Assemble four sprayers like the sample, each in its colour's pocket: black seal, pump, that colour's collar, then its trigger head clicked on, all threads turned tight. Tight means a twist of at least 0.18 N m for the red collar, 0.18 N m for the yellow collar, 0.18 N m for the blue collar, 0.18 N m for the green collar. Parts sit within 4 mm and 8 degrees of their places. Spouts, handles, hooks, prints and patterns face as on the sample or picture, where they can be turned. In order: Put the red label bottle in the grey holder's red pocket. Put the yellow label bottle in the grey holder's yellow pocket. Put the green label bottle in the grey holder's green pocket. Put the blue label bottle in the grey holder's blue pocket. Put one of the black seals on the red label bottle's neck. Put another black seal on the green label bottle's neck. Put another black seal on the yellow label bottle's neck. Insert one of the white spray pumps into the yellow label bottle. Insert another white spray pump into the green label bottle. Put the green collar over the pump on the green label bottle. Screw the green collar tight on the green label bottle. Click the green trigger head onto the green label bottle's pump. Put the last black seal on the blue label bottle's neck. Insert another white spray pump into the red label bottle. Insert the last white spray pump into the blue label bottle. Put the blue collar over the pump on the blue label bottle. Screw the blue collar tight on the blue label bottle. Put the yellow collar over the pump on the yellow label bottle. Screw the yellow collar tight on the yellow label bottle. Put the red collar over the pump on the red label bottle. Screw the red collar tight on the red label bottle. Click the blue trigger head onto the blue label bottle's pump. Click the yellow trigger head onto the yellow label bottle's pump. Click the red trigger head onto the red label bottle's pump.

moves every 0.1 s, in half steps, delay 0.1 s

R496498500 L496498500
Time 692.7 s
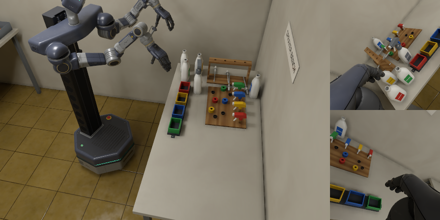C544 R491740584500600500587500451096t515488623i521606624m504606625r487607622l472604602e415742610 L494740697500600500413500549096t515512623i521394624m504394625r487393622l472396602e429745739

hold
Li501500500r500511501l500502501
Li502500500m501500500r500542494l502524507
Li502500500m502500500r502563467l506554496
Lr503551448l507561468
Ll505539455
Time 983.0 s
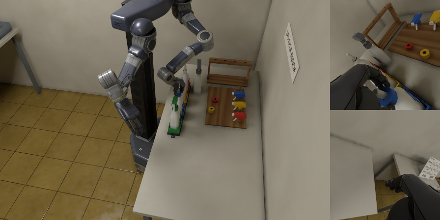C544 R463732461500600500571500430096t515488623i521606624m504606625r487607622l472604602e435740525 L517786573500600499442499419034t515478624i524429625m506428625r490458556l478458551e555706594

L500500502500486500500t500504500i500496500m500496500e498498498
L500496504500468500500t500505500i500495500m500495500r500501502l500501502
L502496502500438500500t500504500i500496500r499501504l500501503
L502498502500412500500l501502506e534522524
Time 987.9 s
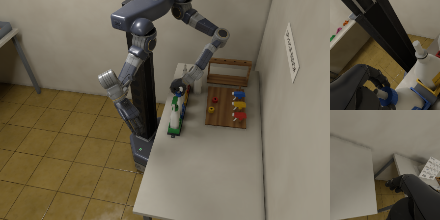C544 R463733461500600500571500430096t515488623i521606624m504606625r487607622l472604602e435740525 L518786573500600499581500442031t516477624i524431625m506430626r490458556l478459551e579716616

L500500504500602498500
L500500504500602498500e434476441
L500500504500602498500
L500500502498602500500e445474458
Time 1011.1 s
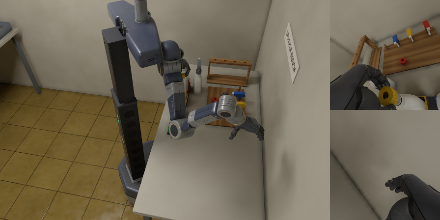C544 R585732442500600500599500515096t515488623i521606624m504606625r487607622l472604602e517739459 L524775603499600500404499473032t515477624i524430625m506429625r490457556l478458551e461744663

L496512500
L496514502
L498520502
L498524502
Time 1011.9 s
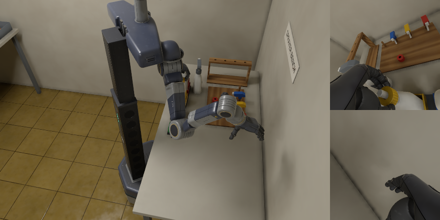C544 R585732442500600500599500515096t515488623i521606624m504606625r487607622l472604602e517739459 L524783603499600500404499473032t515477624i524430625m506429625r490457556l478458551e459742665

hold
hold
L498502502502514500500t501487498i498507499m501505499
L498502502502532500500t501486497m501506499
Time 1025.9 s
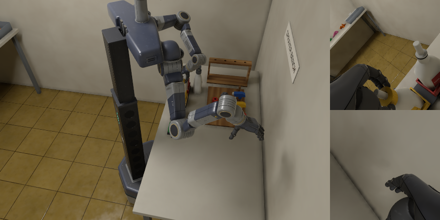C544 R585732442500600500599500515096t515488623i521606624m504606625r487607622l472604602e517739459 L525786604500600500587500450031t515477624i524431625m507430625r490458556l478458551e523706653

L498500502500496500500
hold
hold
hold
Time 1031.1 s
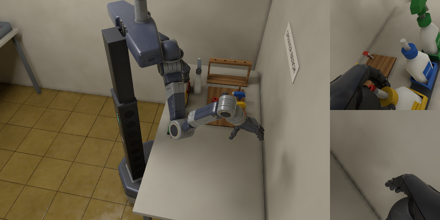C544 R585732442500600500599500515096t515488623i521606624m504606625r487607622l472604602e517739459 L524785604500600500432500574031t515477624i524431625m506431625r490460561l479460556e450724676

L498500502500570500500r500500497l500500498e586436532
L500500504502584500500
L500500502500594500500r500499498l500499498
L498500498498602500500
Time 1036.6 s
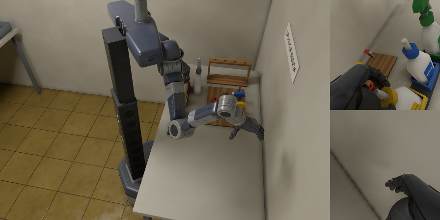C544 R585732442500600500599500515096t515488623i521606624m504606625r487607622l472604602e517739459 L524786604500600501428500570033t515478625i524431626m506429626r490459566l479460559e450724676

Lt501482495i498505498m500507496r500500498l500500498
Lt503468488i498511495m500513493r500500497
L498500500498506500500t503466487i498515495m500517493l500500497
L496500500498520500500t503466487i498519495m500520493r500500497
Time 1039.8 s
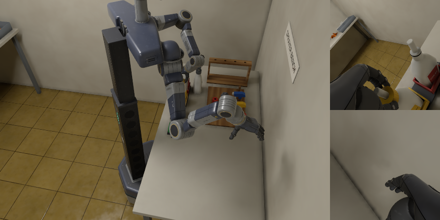C544 R585732442500600500599500515096t515488623i521606624m504606625r487607622l472604602e517739459 L524786604500600500579500439028t523475624i523431626m504433625r490457556l478458551e526703650

hold
Lt494477493i500512497m501509497
L496498500t497495499i500503499m500502499
Lt500501500i500499500m500499500
L496496502t499502500i499498500m500498500
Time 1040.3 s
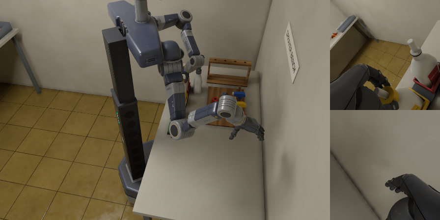C544 R585732442500600500599500515096t515488623i521606624m504606625r487607622l472604602e517739459 L524786604500600500579500439029t524476624i524430626m504433625r490457556l478458551e526703650

Lt499503500i500497500m500497500
Lt498505500i500495500m500495500r500500501l500500501
Lt495508500i500493500m501491500r500501502l501502503
Lt494505500i500495500m501493500r500502506l500501503
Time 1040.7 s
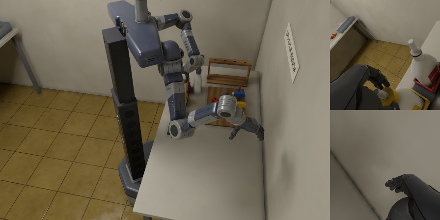C544 R585732442500600500599500515096t515488623i521606624m504606625r487607622l472604602e517739459 L524786604500600500578500438037t523480624i523427626m504429625r490457556l478458551e526703650

Lt494502500m502496500r500501504l501502505
Lt496500500
Lr500500502l500500503
L498498500500496500500t499501500m500499500r500500502l500500502
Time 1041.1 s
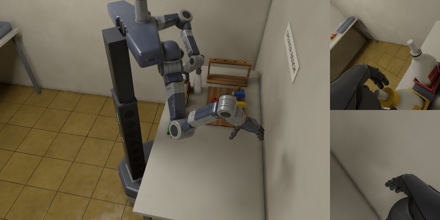C544 R585732442500600500599500515096t515488623i521606624m504606625r487607622l472604602e517739459 L524786604500600500578500438047t517485624i523422626m506422625r490459561l479460557e526703650

L498498500500484500500r500500502l500500502e498496506
L498500502500464500500r500500502
L498500502500438500500t499500500r500500502
L498500502498418500500e461518547
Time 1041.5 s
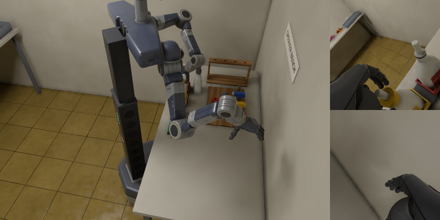C544 R585732442500600500599500515096t515488623i521606624m504606625r487607622l472604602e517739459 L524785604500600500586500449048t516485624i523422626m506421625r490459564l478461559e525703652

L498500502498410500500r500501501
L498500502500408498500r500501501e442518558
L496500502500408498500
L496498502498408500500e426514557
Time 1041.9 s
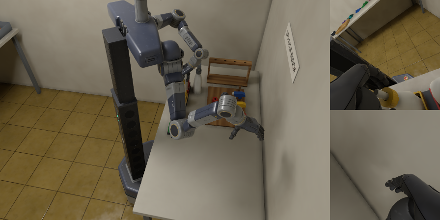C544 R585732442500600500599500515096t515488623i521606624m504606625r487607622l472604602e517739459 L524786604500600500599500513048t515485624i523422626m506421625r490460566l478460559e514707663

L498498502498408500500
L498500502500414500500e421512545
L496500500500428500500
L496500500500448500500
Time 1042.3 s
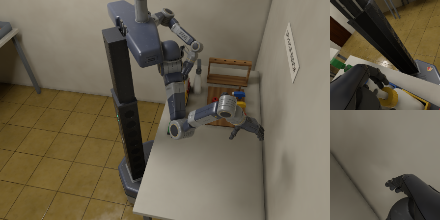C544 R585732442500600500599500515096t515488623i521606624m504606625r487607622l472604602e517739459 L524786604500600500568500574048t515485624i523422626m506421625r490460566l478460559e497710675

L498498500498474500500e473500512
hold
L498500502
hold
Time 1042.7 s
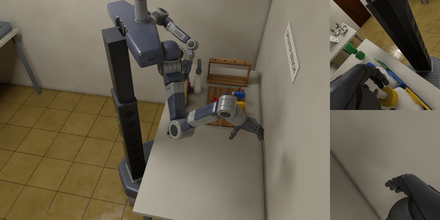C544 R585732442500600500599500515096t515488623i521606624m504606625r487607622l472604602e517739459 L524785604500600499548500588048t515485624i523422626m506421625r490460566l478460559e489711678

hold
hold
hold
Ri501500500r500487501l500497502
Ri502500500m501500500r500460494l502476507
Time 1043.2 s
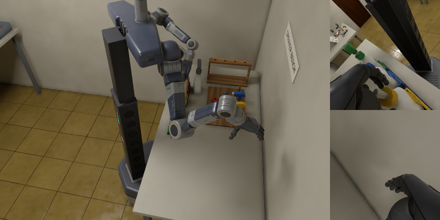C544 R585732442500600500599500515096t515488623i521606624m504606625r487606622l472604602e517739459 L524785604500600499548500588048t515485624i523422626m506421625r490460566l478460559e489711678

Ri502500500m502500500r502439468l506444494
Rm502500500r503449451l507439465
Rr502476453l504462454
Rr501496474l501491465
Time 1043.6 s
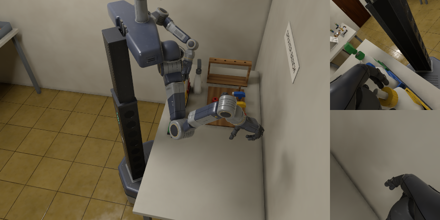C544 R585732442500600500599500515096t515488623i523606624m506606625r490541583l478540584e517739459 L524785604500600499548500588048t515485624i523422626m506421625r490460566l478460559e489711678

Rl500500488
Rt500501501i501497501m500498500l501501495
R497502510500496500500t500510501i501487501m500490500 L498490500
R496506522500492500500t500512501i500485501m500488500 L498476500
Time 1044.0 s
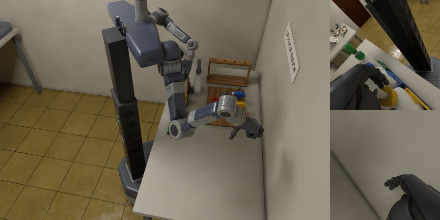C544 R585732442500600500599500515096t515489623i524604625m506605625r490540566l479538561e517739459 L524785604500600499548500588048t515485624i523422626m506421625r490460566l478460559e489711678

R498512534500488500500t500515501i500488500m500488500 L498462502500494500500
R497518544500484500500t500513500i500490500m500488500 L498452502500488500500
R496524556500480500500t500513500i500489500m500488500 L495442508500482500500e477466516
R498530564500476498500t500506500i500491500m500488500 L493432516500476500500e465458520
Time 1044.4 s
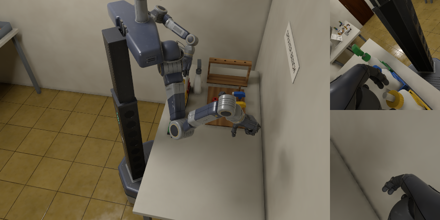C544 R585736450500600500597500525066t515507624i524586626m506589625r490540566l479539560e517742461 L524776604500600500543500591048t515485624i523422626m506421625r490460566l478460559e487708680

R497536574500472500500t500505500i500496500m500495500 L490426527500470500500e442456524
R496540584500468500500t500504500i500498500m500496500 L485422541500466500500e424454523
R496544590500466500500t500499500m500499500 L480426557500464500500
R498546592500466500500t500503500i500497500m500497500r500500499l500500499 L475434570500464500500
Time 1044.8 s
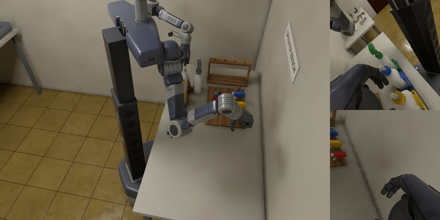C544 R584745467500600500589500546051t515513624i524579626m506580625r490540566l479539560e516749469 L522760612500600500520500598048t515485624i523422626m506421625r490460566l478460559e475698684

R498548594502464500500t499500500i500499500m500499500 L474444580500464500500e384466502
R498548592502464500500t500506500i500498500m500497500 L474456586500462500500e388472490
R498548590500466500500t500501500i500501500m501500500 L478464591500462502500e397478483
R498548590500466500500m500501500r500500501 L479470595500464502500e411484478
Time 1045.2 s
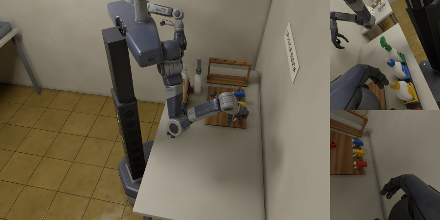C544 R584756488500600500573500568047t515516624i524577626m506578625r490540565l479539559e514756479 L516748630501600500491500600048t515485624i523422626m506421625r490460566l478460559e450690685

R500548592500466500500 L481476597502464500500e422488475
R500548592500466498500 L483480597502464500500e436490475
R498548590502464498500e496514528 L483482595500464500500e448488476
R498548590502464500500 L483482597500462500500e455488477
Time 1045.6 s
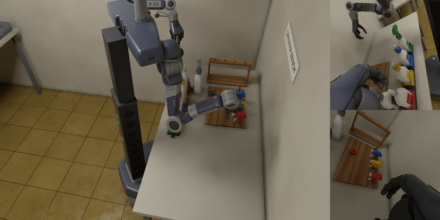C544 R584765506500600499555501583049t515515624i524578626m506579625r490540566l479539559e512759489 L513743649500600500467500594048t515485624i523422626m506421625r490460566l478460559e432688679

R498548590500466500500 L485480597502462500500e469494482
R498546590500466500500 L485478595502464502500e477490486
R498546590502466500500 L483482595502464500500e485488489
R498546590502466498500 L483482595502462500500e489488491
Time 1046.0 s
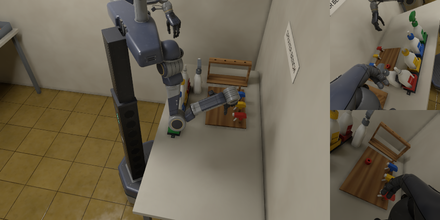C544 R583778529499600499527501596049t515515624i524578626m506579625r490540566l479539559e513761493 L509739673500600500439500579048t515485624i523422626m506421625r490460566l478460559e423686674

R500546590500466498500 L486480593500464500500e494490496
R500546590500468500500 L486480591500464500500e498490498
R500544590502468500500 L486482583502468500500e502490500
R498544592502466498500 L487484571502472500500
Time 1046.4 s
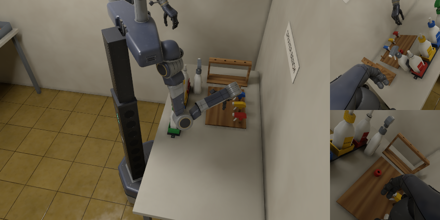C544 R583788550499600499502501600049t515515624i524579626m506579625r490540566l479539559e520760493 L506735694500600500419500559048t515485624i523422626m506421625r490460566l478460559e422683673

R498544592502466498500 L490486555502478500500
R500544590502468500500 L491488541502484500500
R502544590502478500500 L494492524500490500500
R500544590502488498500
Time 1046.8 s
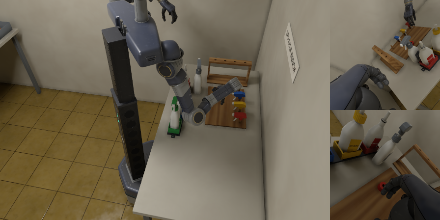C544 R583798571499600499477501597049t515515624i524579626m506579625r490540566l479539559e534757496 L504732706500600500411500546048t515485624i523422626m506421625r490460566l478460559e422683673

R498544588
R500542586 L498498496502500500500
R501538578
R501532568
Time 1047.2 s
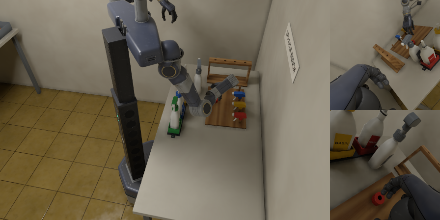C544 R582807589500600499473501596049t515515624i524579626m506579625r490540566l479539559e544754506 L504732707500600500411500545048t515485624i523422626m506421625r490460566l478460559e423683673

R502526554
R501520538
R501510520
R500502506
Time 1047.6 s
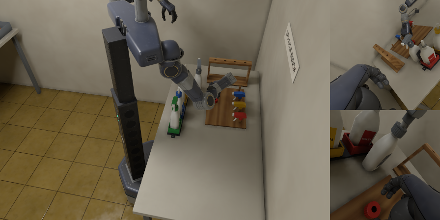C544 R582814602500600499473501596049t515515624i524579626m506579625r490540566l479539559e548751516 L504732707500600500411500545048t515485624i523422626m506421625r490460566l478460559e422683673

hold
hold
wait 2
L500498496
R500500494 L500496494
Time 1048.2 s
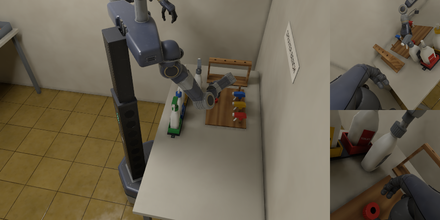C544 R583815603500600500474500596049t515515624i524579626m506579625r490540566l479539559e549751516 L504732707500600500411500545048t515485624i523422626m506421625r490460566l478460559e422683673

L500496494
hold
L498498496
hold
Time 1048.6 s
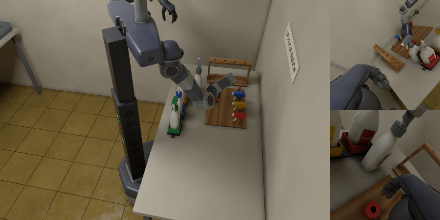C544 R583815602500600500474500596049t515515624i524579626m506579625r490540566l479539559e548751516 L504732706500600501411500545048t515485624i523422626m506421625r490460566l478460559e422683673

R498502498
R498518498
R498534498500498500500e505496510
R498542498
R500542496
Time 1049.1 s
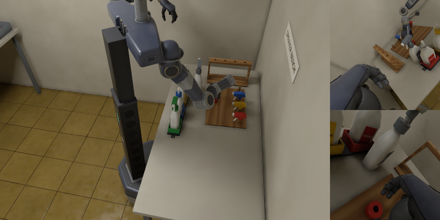C544 R582819602500600500473500596049t515515624i524579626m506579625r490540566l479539559e549751517 L504732706500600500411500545048t515485624i523422626m506421625r490460566l478460559e422683673

R500534498
R498524498
R498512498
hold
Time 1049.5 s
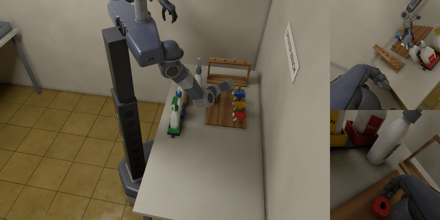C544 R583827602500600500473500596049t515515624i524579626m506579625r490540566l479539559e548751520 L504732706500600500411500545048t515485624i523422626m506421625r490460566l478460559e422683673

hold
Rt500501500i500499500m500499500
Rt500509500i500490500m500491500
Rt500502500i500499500m500499500
Rt500506499i500497499m500497499r500500498l500501499
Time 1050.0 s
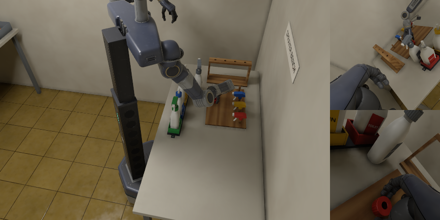C544 R583827602500600500473500596040t515519624i524573626m506575626r490540566l479539559e548751521 L504732706500600500411500545048t515485624i523422626m506421625r490460566l478460559e422683673

Rt500503500i500495500m500496500r500500499l500500501
Ri500495500m500495500r500500501l500500501
Rt500503500i500495500m500496500r500500501
Rt500499500i500499500
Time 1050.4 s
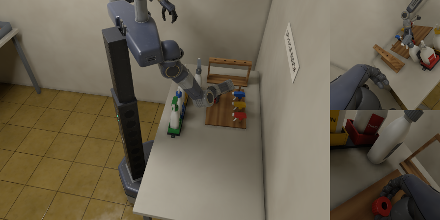C544 R583827602500600500473500596035t515521624i524571626m506572625r490540566l478539560e548751521 L504732706500600500411500545048t515485624i523422626m506421625r490460566l478460559e422683673

Rt500505499i500497499r500500499l501500499
Rt501509498i499495499m500496499r500500497l501500497
Rt501513498i499494499m500495499
Rr500500497l501500497
Ri499494499r500500497l501500497
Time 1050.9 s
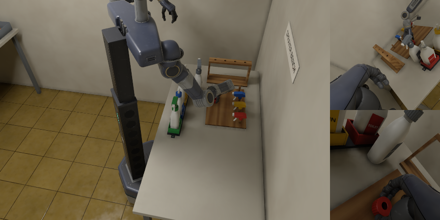C544 R583827602500600500473500596032t515523624i524569626m506571625r490540563l479539557e548751521 L504732706500600500411500545048t515485624i523422626m506421625r490460566l478460559e422683673

Rm500494498r500500497
Rr500500497l500500498
Ri499493498r500500497l500500498
R500494498
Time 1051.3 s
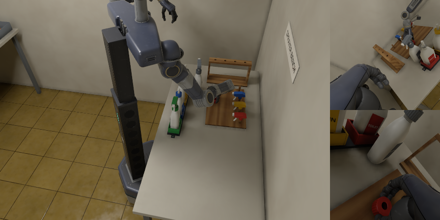C544 R583827602500600500473500596032t515523624i524569626m506570625r490540560l479539554e548751521 L504732706500600500411500545048t515485624i523422626m506421625r490460566l478460559e422683673

R500484498r500501498l500501498
R498472498500498500500
R498466496500492500500
R498458498500488500500i500494499m500495499r499501499l500501499
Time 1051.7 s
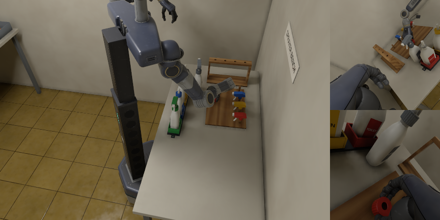C544 R583823602500600500472500596032t515523624i524569625m506570625r491541558l479540552e548751519 L504732706500600500411500545048t515485624i523422626m506421625r490460566l478460559e422683673

R498450500500484500500
R496442500500480500500
R494434500500478500500r500501499l500501499
R492426501500476502500e530474502
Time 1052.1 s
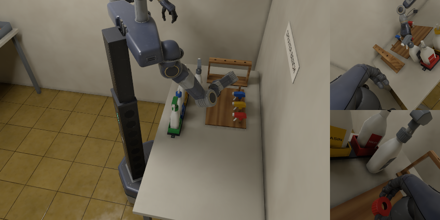C544 R582812602500600500459500591032t515523624i524569625m506570625r490541557l478541551e551749518 L504732706500600500411500545048t515485624i523422626m506421625r490460566l478460559e422683673

R486418503500472502500e534468504
R481410507500470500500
R475406508500470500500
R467406514500472502500
